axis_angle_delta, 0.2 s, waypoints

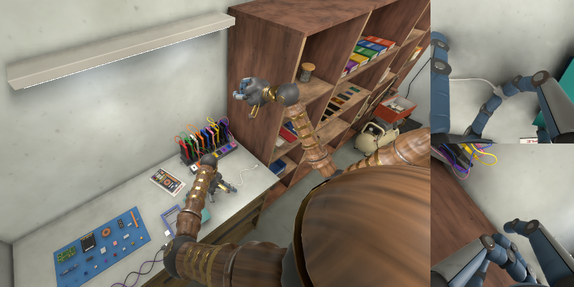R 751 -208 469, 91 0 -42, 42 0 91, 0, tips 0 33 116, 17 0 179, 0 -8 151, -18 0 179. L 608 82 7, 0 0 -100, -86 52 0, 10, tips 0 15 161, 131 0 170, 0 -15 161, -132 0 169. Base. Camera 138 368 1020, 55 -38 -74, -59 -81 -3

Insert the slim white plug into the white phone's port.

right position: 0.0 0.0 0.0; thumb: 0.0 0.2 0.5; index: 0.0 0.0 0.0; middle: 0.0 -1.3 -1.1; ring: 0.0 0.1 -0.1
left position: 0.0 -0.5 11.5; rotation: -0.28 0.12 0.95 10.7; gripper: 0.0; thumb: 0.0 -1.2 -1.0; index: -0.2 0.0 0.1; middle: 0.0 1.9 -1.6; ring: 0.4 0.0 0.3
base: 0.0 0.0 0.0
